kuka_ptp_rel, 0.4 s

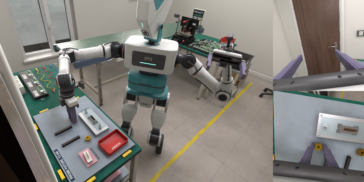R joints 84 58 -83 92 -93 92 -112, 491 -346 28, 0 0 -100, 57 82 0, 35. L joints 19 54 60 144 -96 90 22, 371 363 405, 98 -20 -7, -19 -98 2, 128. Torso joints 268. Base. Camera 1069 112 716, -80 -15 -58, -23 97 7

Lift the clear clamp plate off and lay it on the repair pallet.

R: PTP_REL {A1 0.28, A2 -0.02, A3 0.15, A4 -0.05, A5 0.15, A6 0.38, A7 -0.03}
R: GRIP(63.9)
